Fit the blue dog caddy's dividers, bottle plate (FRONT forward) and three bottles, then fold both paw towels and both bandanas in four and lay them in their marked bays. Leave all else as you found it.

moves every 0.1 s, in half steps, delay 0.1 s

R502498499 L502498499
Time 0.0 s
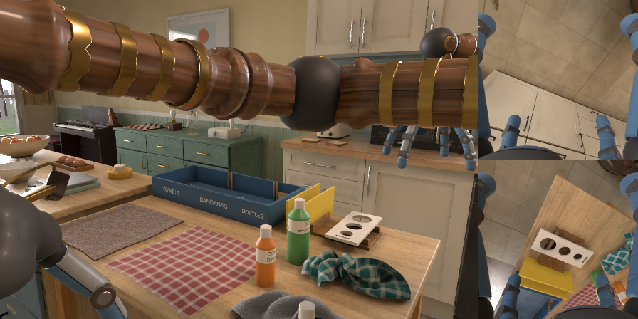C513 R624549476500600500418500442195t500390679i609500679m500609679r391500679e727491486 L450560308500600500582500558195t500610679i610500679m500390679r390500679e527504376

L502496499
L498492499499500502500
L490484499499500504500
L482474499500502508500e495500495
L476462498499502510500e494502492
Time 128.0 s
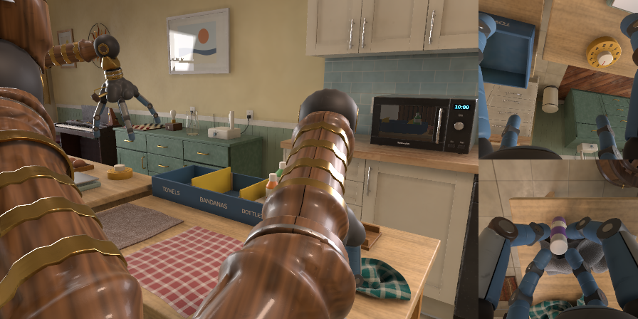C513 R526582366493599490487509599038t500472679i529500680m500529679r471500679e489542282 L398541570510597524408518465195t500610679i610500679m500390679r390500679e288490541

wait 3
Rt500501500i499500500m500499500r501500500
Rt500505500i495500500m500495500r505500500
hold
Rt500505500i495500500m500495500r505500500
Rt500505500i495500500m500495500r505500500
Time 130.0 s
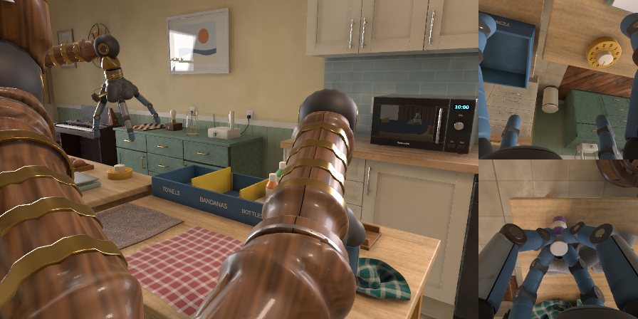C513 R526582366493599490487509599019t500482679i520500679m500520679r481500679e489542282 L398541570510597524408518465195t500610679i610500679m500390679r390500679e288490541

hold
R498494499
R498490499
R496484499
R496478499e509480498
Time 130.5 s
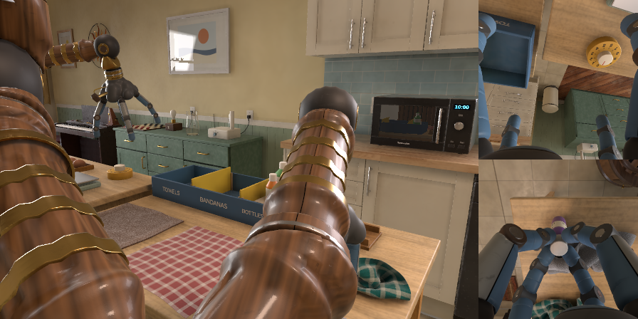C513 R526581366493599490487509599019t500482679i520500679m500520679r481500679e490541282 L398541570510597524408518465195t500610679i610500679m500390679r390500679e288490541

R498468499e515454491
R498458499t500510494i485499492m501485492r514500492e519430484
R498452499t500511494i483499491m501483491r515500491e520422487
R499450502t500512493i482499490m501482490r517500490e519422491
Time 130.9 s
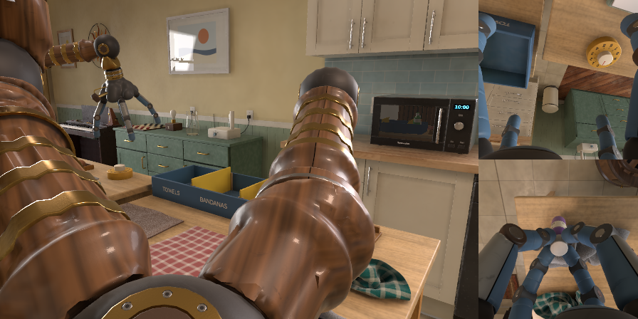C513 R526573366493599490487509599018t500482679i520500679m500520679r482500678e493528279 L398541570510597524408518465195t500610679i610500679m500390679r390500679e288490541

R498450508e519414492
R498452516e522414502
R495462534e530408512
R491472551e540400529
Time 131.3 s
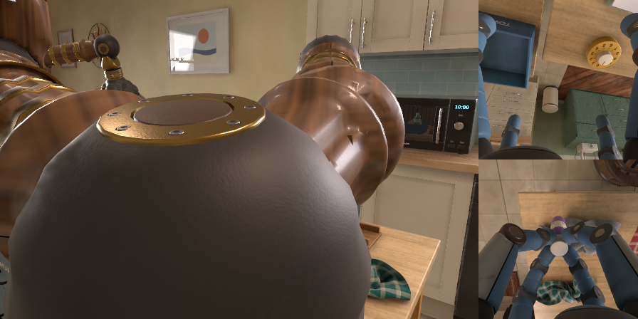C513 R525563370493599490487509599018t500482678i520500679m500520679r482500678e498508279 L398541570510597524408518465195t500610679i610500679m500390679r390500679e288490541

R490478561e545414543
R489480565502500501500e545450549
R489482565e544478551
R489482563
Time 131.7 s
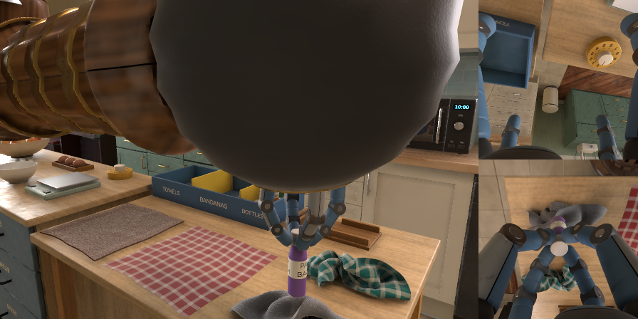C513 R524559384493599490487509599018t500482678i520500679m500520679r482500678e507495289 L398541570510597524408518465195t500610679i610500679m500390679r390500679e288490541

R490484561
R491486564
R492490570
R493492575
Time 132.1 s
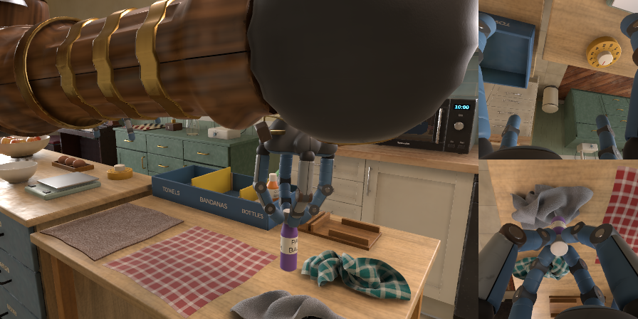C513 R522556399493599490487509599018t500482678i520500679m500520679r482500678e516493302 L398541570510597524408518465195t500610679i610500679m500390679r390500679e288490541

R492496577e542492577
R494498577e538490576
R495498575
R497498576
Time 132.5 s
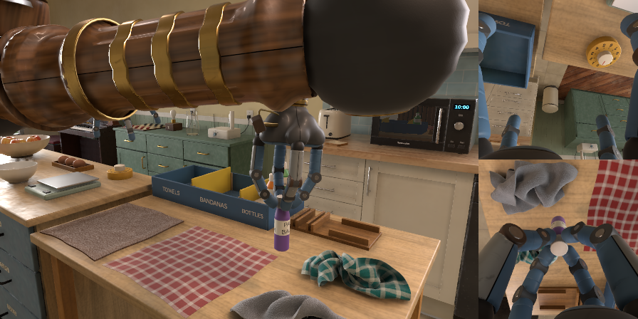C513 R521556414492599490487509599018t500482678i520500679m500520679r482500678e523492315 L398541570510597524408518465195t500610679i610500679m500390679r390500679e288490541

R497498576
R495498575
R495498575e521496578
R497498576e517492583
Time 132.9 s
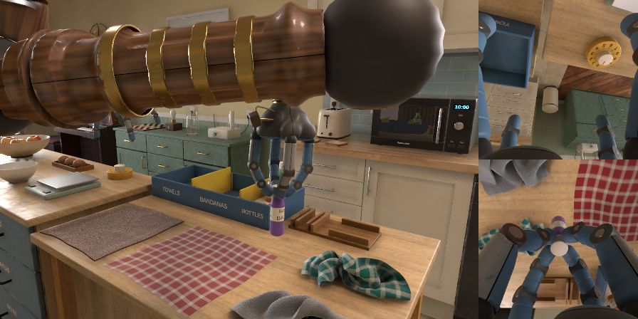C513 R521556433492599490487509599018t500482678i520500679m500520679r482500678e530491336 L398541570510597524408518465195t500610679i610500679m500390679r390500679e288490541

R496496578
R494498577
R495498575
R497498576
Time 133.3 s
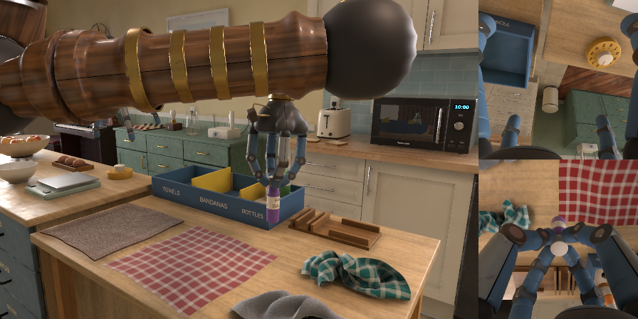C513 R520556451492599489487510599018t500482678i520500679m500520679r482500678e533491354 L398541570510597524408518465195t500610679i610500679m500390679r390500679e288490541

R497498576e502498579
R495498575e498494578
R495498575
R495498575
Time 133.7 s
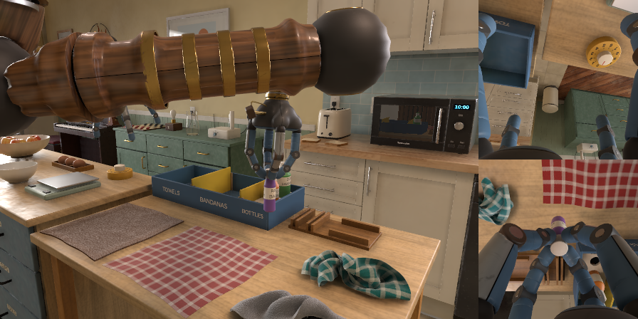C513 R520556468492599489487509599018t500482678i520500679m500520679r482500678e533491371 L398541570510597524408518465195t500610679i610500679m500390679r390500679e288490541

R497498576
R497498576e487502581
R497498576e483498580
R497498574e480498577
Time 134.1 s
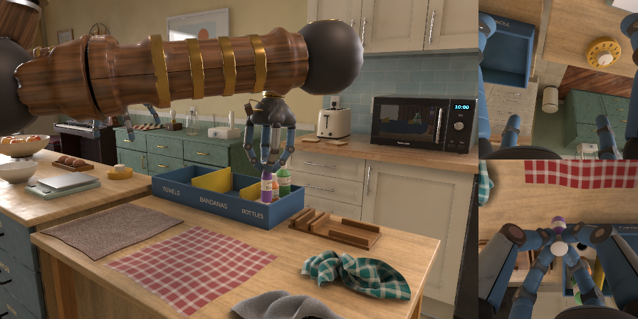C513 R519556485492599489487510599018t500482678i520500679m500520679r482500678e530491388 L398541570510597524408518465195t500610679i610500679m500390679r390500679e288490541

R497498574
R495498575
R495502573
R497508567t501512494i481500489m502482490
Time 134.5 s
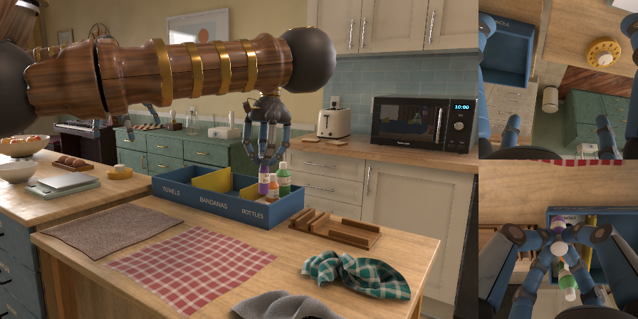C513 R519556502492599489487510599018t500482678i520500679m500520679r482500678e524491405 L397541570510597524408518465195t500610679i610500679m500390679r390500679e288490541

R499516543e478510552
R500526516e490510522
R502528499
R501526496
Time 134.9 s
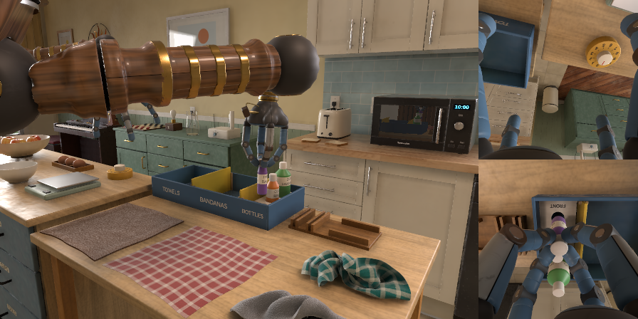C513 R518562509493599490487509599018t500482679i520500679m500520679r482501678e522494411 L397541571510597524408518465195t500610679i610500679m500390679r390500679e288490541

R499520496
R499516496
R501510498
R501506498
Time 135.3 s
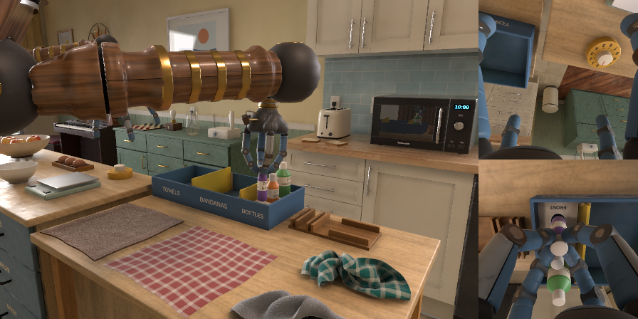C513 R519566509493599490487509599018t500482679i520500679m500520679r482501678e522496411 L397541571510597524408518465195t500610679i610500679m500390679r390500679e288490541

hold
hold
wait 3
R502498494
hold
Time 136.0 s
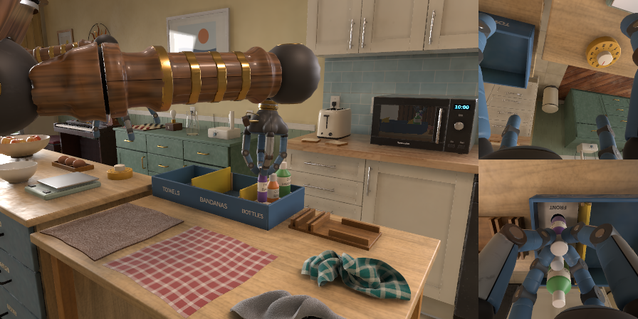C513 R519566508493599490487509599018t500482679i520500679m500520679r482501678e522496410 L397541571510597524408518465195t500610679i610500679m500390679r390500679e288490541

hold
hold
R501500498
R501502498
R499506496
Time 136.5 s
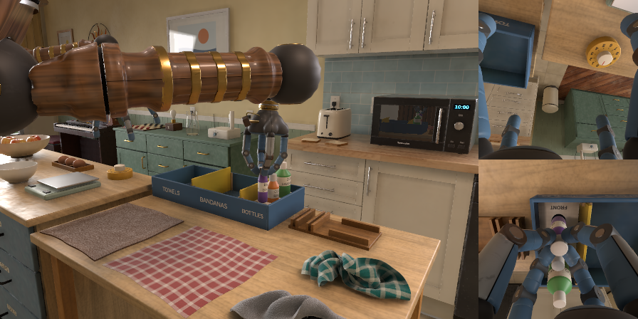C513 R519566508493599490487509599018t500482679i520500679m500520679r482501678e522497410 L397541570510597524408518465195t500610679i610500679m500390679r390500679e288490541

R499510496
R501512496
R501514498
R499514498
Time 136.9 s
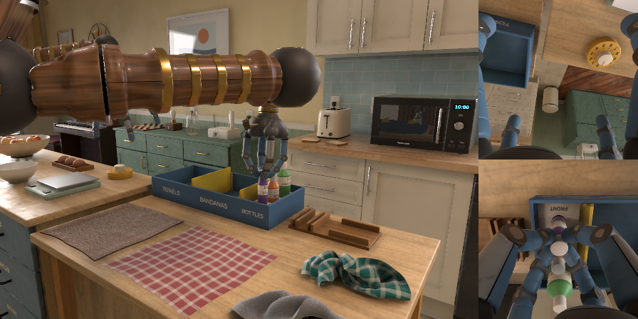C513 R519569508493599490487509599018t500482679i520500679m500520679r482501678e522498410 L397541570510597524408518465195t500610679i610500679m500390679r390500679e288490541

R499510496
R499506496
hold
R501500498
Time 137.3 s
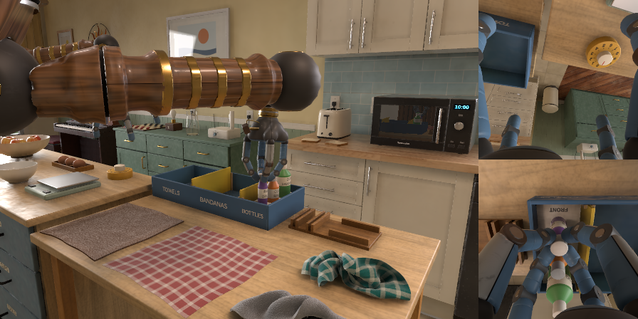C513 R519571508493599490487509599018t500482679i520500679m500520679r482501678e522500410 L397541570510597524408518465195t500610679i610500679m500390679r390500679e288490541

hold
hold
R499498496
hold
R499500496
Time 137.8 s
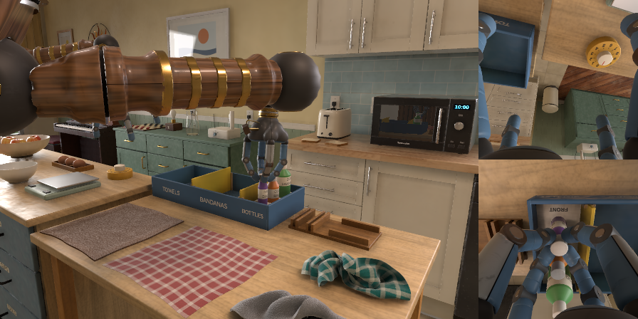C513 R519572508493599490487509599018t500482679i520500679m500520679r482501678e522500410 L397541571510597524408518465195t500610679i610500679m500390679r390500679e288490541

R501504498
R501508498
R499512498e498506508
R499516496e498504508
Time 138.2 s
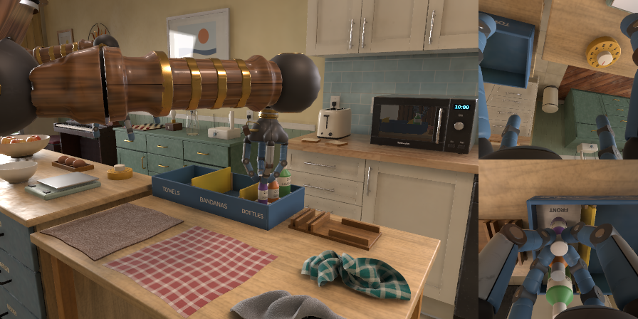C513 R519573508493599490487509599018t500482679i520500679m500520679r482501678e522501410 L397541570510597524408518465195t500610679i610500679m500390679r390500679e288490541

R501518496
R501518496
R499518498
R499516498
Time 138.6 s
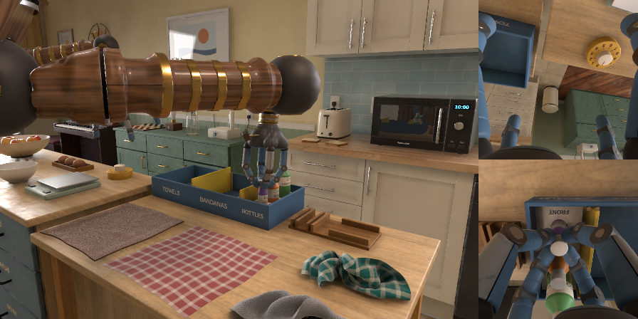C513 R519577508493599490487509599018t500482679i520500679m500520679r482501678e522502410 L397541570510597524408518465195t500610679i610500679m500390679r390500679e288490541

R501514498
R501510496
hold
R499500498
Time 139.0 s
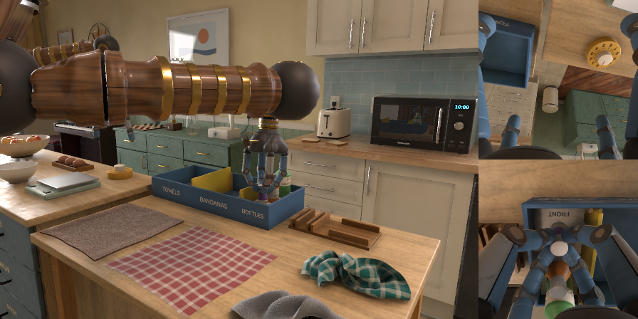C513 R519581508493599490487509599018t500482679i520500679m500520678r482500678e522504410 L397541571510597524408518465195t500610679i610500679m500390679r390500679e288490541

hold
Rt501512493m501482490r516499491
Rt501512493
Rt501509495i485500492m501486493r512499493
Rt500503499i495500498m500495498r504500498
Rt500499500i501500500m500501500r499500500
Rt500499500i501500500m500501500r499500500
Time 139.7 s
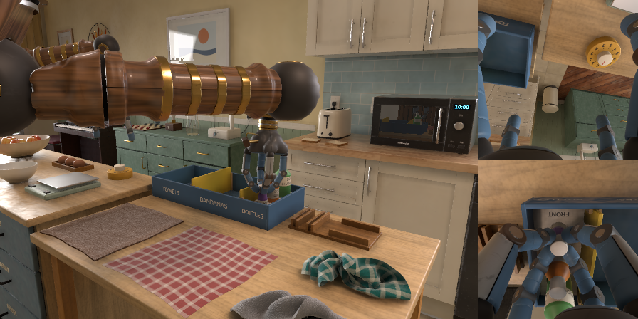C513 R519580508493599490487509599021t500480679i521500679m500521679r480500679e522504410 L397541570510597524408518465195t500610679i610500679m500390679r390500679e288490541

Rt500498500i502500500m500502500r498500500
Rt500498500i502500500m500502500r498500500
Rt500494500i506500500m500506500r494500500
Rt500493500i506500500m500506500r493500500
hold
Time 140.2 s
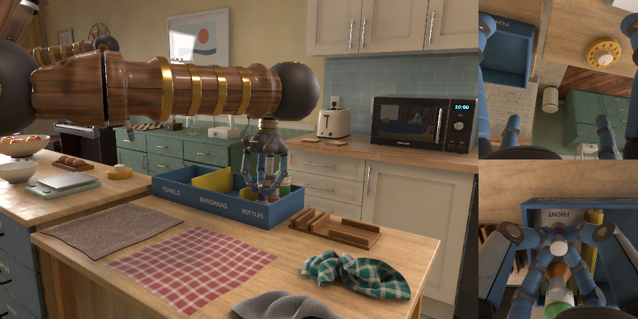C513 R519581508493599490487509599029t500476679i525500679m500525679r477500678e522504410 L397541571510597524408518465195t500610679i610500679m500390679r390500679e288490541

Ri502500500m500502500
hold
hold
R501494496
R501488496
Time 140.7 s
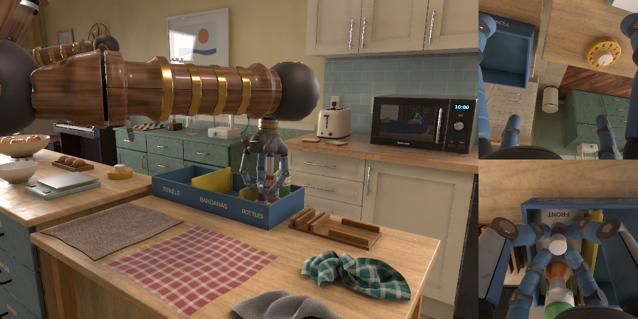C513 R519581508493599490487509599036t500472679i528500679m500528679r472500679e522504410 L397541570510597524408518465195t500610679i610500679m500390679r390500679e288490541

R501478498
R499468498
R499460496
R501456496e496474509
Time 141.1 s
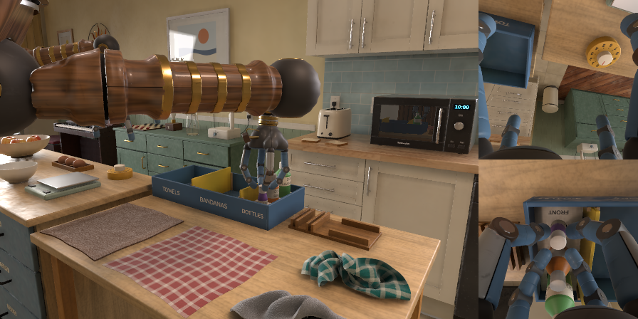C513 R519575508493599490487509599036t500472679i528500679m500528679r472500679e522501410 L397541570510597524408518465195t500610679i610500679m500390679r390500679e288490541

R501454498
R499454498
R499458498
R501464496
